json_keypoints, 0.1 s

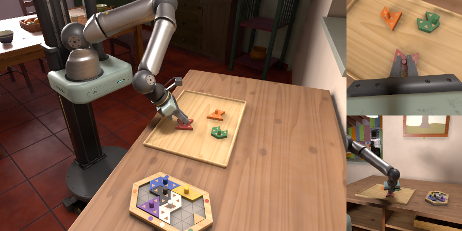R 527 119 37, 38 52 -76, 81 -59 0, 12. Base. Camera 1028 -481 593, -56 60 -57, 73 68 0
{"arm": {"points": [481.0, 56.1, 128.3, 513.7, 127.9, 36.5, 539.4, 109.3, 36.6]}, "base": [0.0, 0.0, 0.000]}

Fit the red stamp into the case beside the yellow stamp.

{"arm": {"points": [481.0, 56.1, 132.8, 518.5, 124.5, 41.0, 534.6, 112.7, 41.0]}, "base": [0.0, 0.1, 0.000]}
